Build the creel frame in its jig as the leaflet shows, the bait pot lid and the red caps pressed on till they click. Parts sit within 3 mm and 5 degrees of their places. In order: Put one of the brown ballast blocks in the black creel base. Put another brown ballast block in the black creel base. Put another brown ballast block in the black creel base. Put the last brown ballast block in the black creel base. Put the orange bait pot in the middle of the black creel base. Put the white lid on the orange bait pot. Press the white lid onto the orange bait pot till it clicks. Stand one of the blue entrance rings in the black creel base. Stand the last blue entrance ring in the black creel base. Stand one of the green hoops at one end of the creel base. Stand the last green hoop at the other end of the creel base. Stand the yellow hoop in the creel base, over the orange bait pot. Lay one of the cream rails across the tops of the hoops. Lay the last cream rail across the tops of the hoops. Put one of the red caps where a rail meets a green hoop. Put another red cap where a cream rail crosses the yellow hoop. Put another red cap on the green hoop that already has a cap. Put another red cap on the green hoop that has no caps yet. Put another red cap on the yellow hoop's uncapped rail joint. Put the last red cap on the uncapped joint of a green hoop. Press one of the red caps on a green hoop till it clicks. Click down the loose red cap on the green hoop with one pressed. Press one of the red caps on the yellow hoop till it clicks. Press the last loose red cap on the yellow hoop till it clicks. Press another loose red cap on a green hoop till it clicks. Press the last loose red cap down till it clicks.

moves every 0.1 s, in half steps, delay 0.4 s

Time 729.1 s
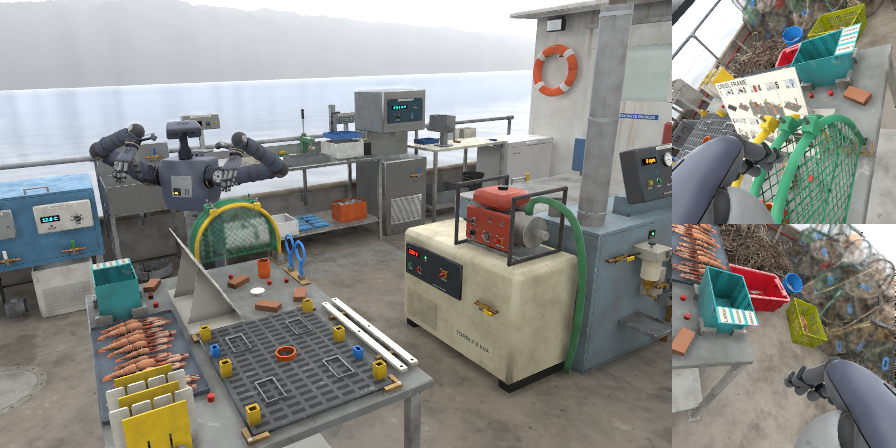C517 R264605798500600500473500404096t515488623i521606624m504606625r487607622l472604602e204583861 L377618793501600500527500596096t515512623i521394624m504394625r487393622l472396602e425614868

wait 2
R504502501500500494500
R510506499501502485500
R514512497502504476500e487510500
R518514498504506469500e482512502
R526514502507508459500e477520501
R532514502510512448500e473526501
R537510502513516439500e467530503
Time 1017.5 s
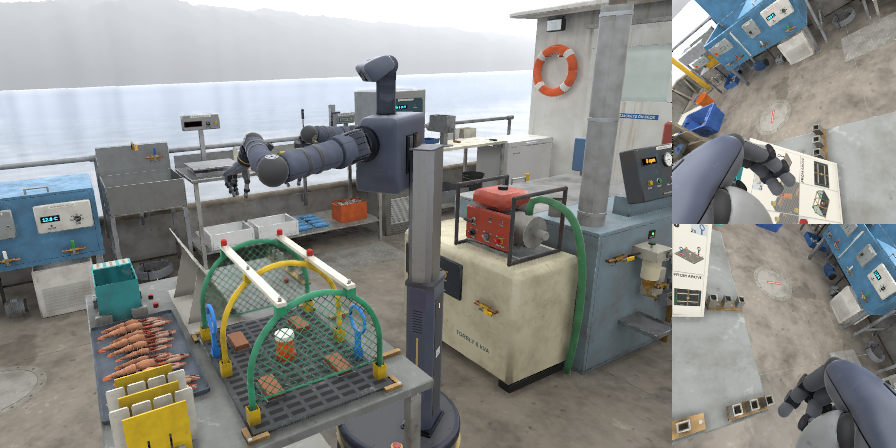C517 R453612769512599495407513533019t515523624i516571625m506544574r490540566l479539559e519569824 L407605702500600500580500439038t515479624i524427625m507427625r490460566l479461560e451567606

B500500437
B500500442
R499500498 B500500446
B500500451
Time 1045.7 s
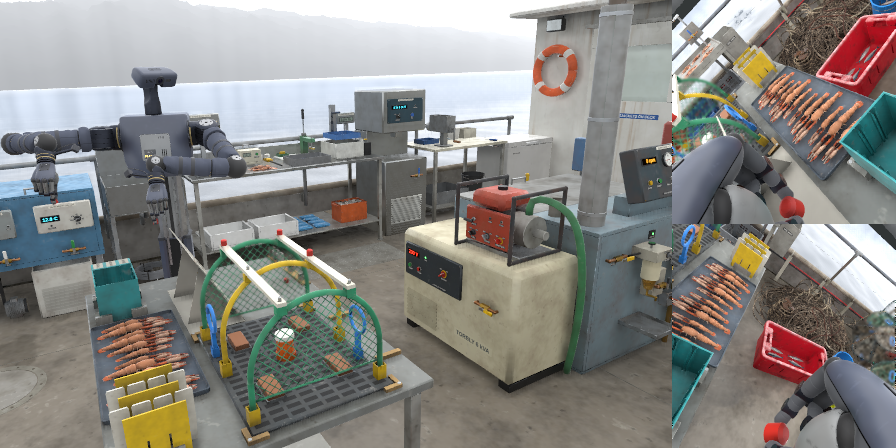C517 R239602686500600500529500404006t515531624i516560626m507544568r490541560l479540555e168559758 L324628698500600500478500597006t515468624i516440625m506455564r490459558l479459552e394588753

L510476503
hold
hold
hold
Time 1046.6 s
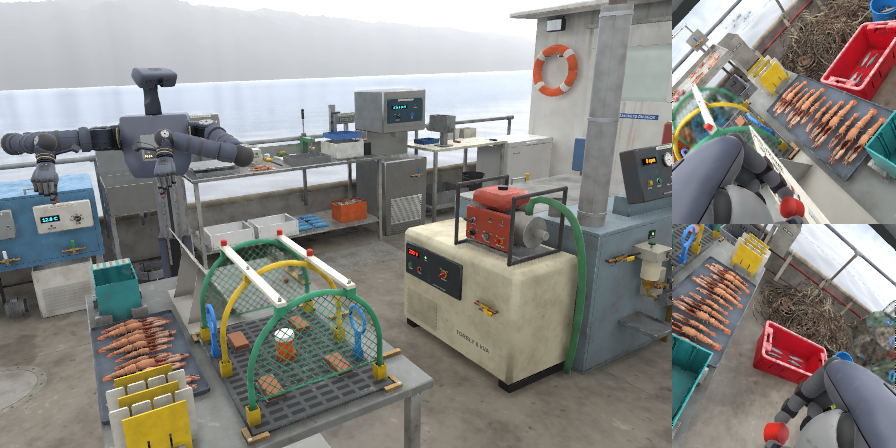C517 R239602686500600500529500404006t515531624i515560626m507544568r490541560l479540555e168559758 L333603702500600500480500598006t515468624i516440625m506455564r490459558l479459552e401578755

L494500500 B500500451
R494500502 B500500441
R494500502499502498500 B500500434
L498498501 B500500429
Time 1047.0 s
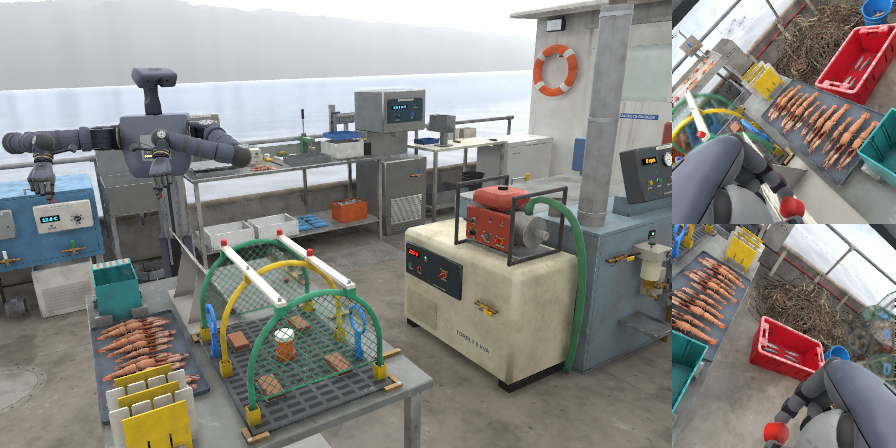C517 R233602688500600500524500403006t515531624i515560626m507544568r490541560l479540555e165559762 L328604700500600500484500599006t515468624i516440625m506455564r490459558l479459552e399578751

B500500426
B500500424
R501500502 B500500425
B500500428
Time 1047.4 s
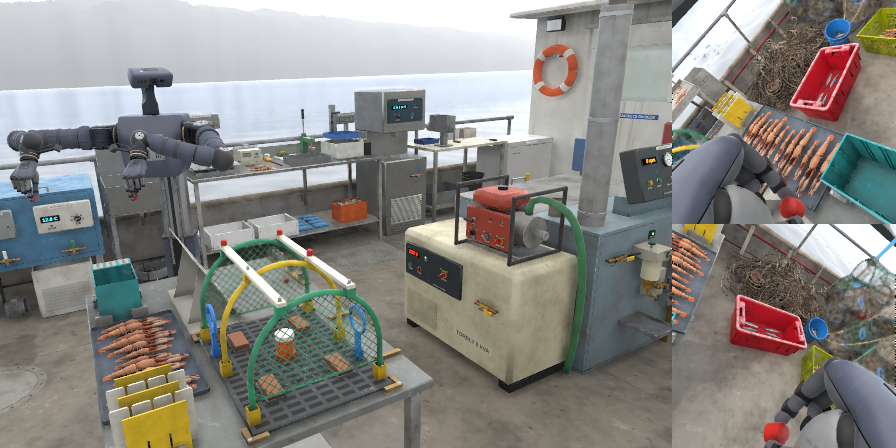C517 R212602700501600500508500400006t515531624i515560626m507544568r490541560l479540555e157559785 L308604696500600500500500600006t515468624i516440625m506455564r490459558l479459552e385578734

B500500434
B500500441
R504498499501500502500 B500500450
B500500461
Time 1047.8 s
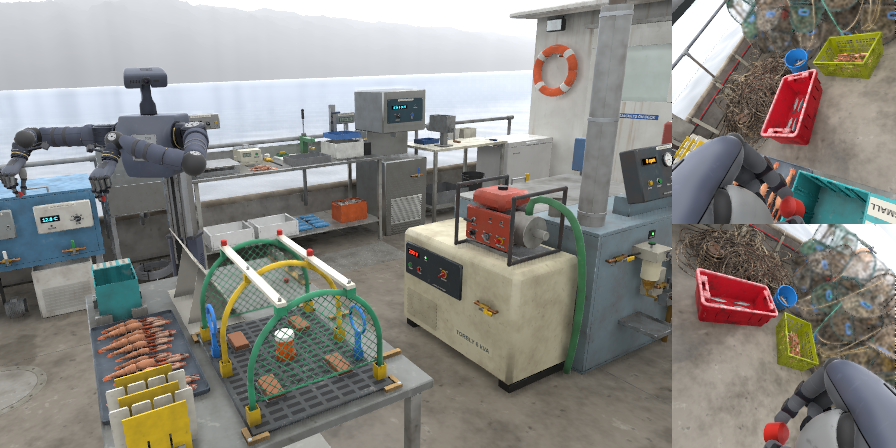C517 R183602724501600500482500402006t515531624i515560626m507544568r490541560l479540555e151559818 L275603697500600500525500597006t515468624i516440625m506455564r490459558l479459552e361578715

L504500499 B500500473
R503500497 Lt502493498r500499500 B500500486
R505500496 L506500498 B499500495
R503500497 B497500497
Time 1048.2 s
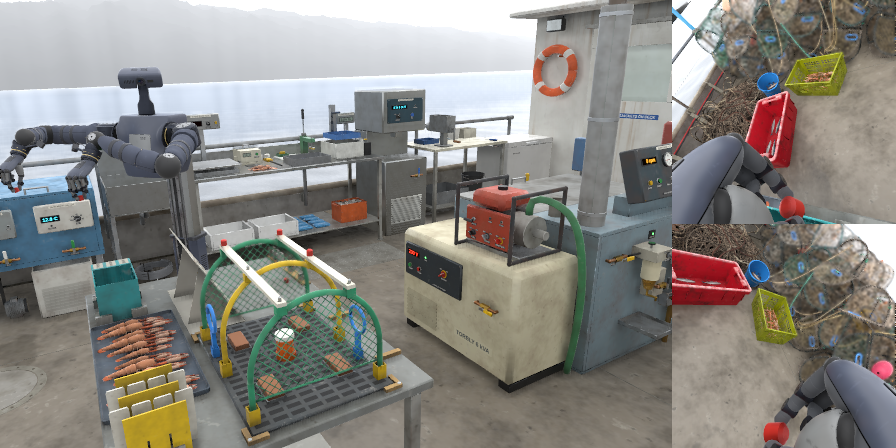C517 R167602745500600500466500406006t515531624i515560626m507544568r490541560l479540555e153559843 L253603702500600500541500591006t515468624i516440625m506455564r490459558l479459552e341578705

B493500493
B489500488
L500498506 B485500484
B481500480
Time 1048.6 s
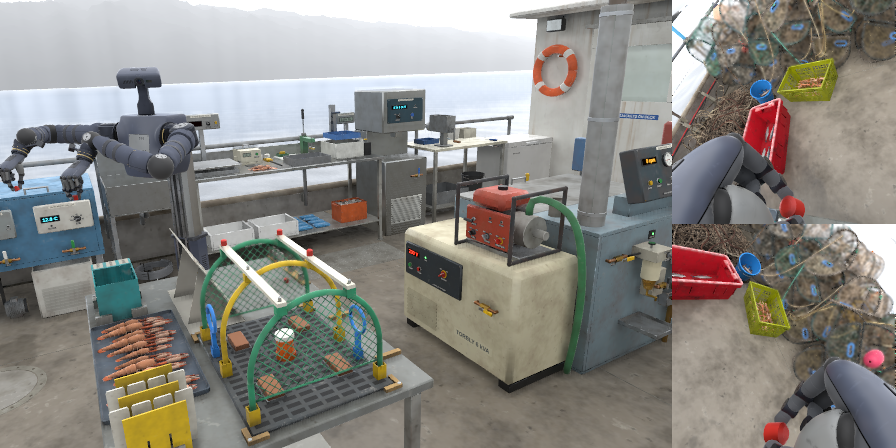C517 R165602749500600500462500408006t515531624i515560626m507544568r490541560l479540555e154559850 L249603704500600500545500589006t516468624i516440625m506455564r490458558l479459552e334578702

L499498504 B478501476
B474501472
B470501469
B467501466
